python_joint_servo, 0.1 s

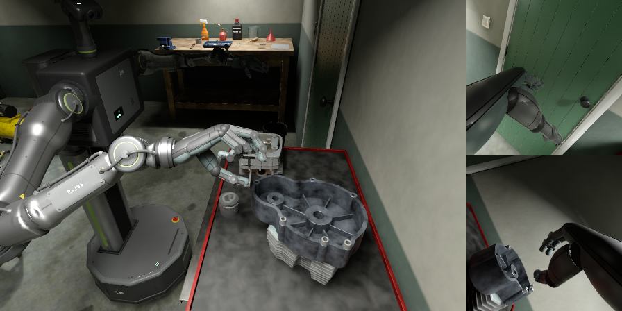R joints 22 75 111 47 -31 4, 709 -508 250, 83 -14 -54, 53 51 68, 45, tips 18 24 148, 28 87 149, 8 88 149, -12 48 79, -26 47 71. L joints 8 75 116 35 -40 109, 668 512 146, 70 -54 -48, -67 -72 -18, 114, tips 18 13 147, 25 -124 148, 5 -124 149, -15 -125 145, -33 -123 122. Torso joints 695. Camera 744 -974 600, -13 82 -56, 99 14 -3
right.servo_j([0.376, 1.306, 1.946, 0.820, -0.537, 0.070])
right.gripper.move(0.045)
right.move_thumb(0.018, 0.024, 0.148)
right.move_index(0.028, 0.087, 0.149)
right.move_middle(0.008, 0.088, 0.149)
right.move_ring(-0.012, 0.048, 0.079)
right.move_little(-0.026, 0.047, 0.071)
left.servo_j([0.134, 1.303, 2.022, 0.606, -0.698, 1.900])
left.gripper.move(0.114)
left.move_thumb(0.018, 0.013, 0.147)
left.move_index(0.025, -0.124, 0.148)
left.move_middle(0.005, -0.124, 0.149)
left.move_ring(-0.015, -0.125, 0.145)
left.move_little(-0.033, -0.123, 0.122)
torso.move(0.695)

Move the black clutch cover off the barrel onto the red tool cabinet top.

right.servo_j([0.464, 1.244, 1.831, 0.988, -0.667, 0.028])
left.servo_j([0.134, 1.303, 2.022, 0.606, -0.697, 1.901])
